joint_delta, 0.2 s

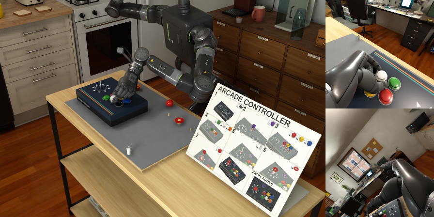R joints 95 52 -25 133 -116 70 -52, 396 -115 468, 34 94 -3, 93 -33 16, 96, tips 15 -12 123, 21 106 124, 4 106 125, -13 107 122, -28 104 102. L joints 64 53 -45 114 26 -97 121, 588 321 88, 60 -22 -77, -34 -94 0, 21, tips 15 -21 125, 15 -68 126, 6 -45 62, -11 -42 56, -22 -42 51. Torso joints 199. Camera 1039 1645 909, -39 -75 -54, -89 46 0

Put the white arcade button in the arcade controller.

L511494520499536483500506t500505499i500493499m500501502r500501501l501500500
